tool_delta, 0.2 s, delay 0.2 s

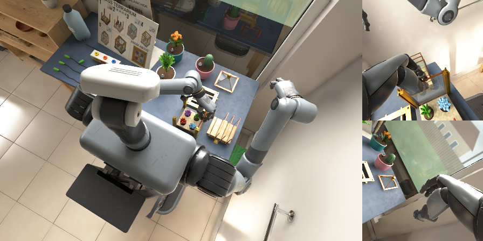R 436 750 399, 22 94 26, -10 -24 97, 51, tips 17 13 123, 27 80 124, 6 80 124, -13 40 66. L 144 926 347, -6 94 -34, -89 11 44, 1, tips 17 -34 124, 24 -51 125, 6 -51 125, -14 -43 56. Base. Camera 1924, 3 94 34, 100 -3 0

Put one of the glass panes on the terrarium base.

R500500500500500500501t500499500i500500500m500500500r500500499 L500500501500500500522t500510500i501486500m500487500r500501505 B500500500
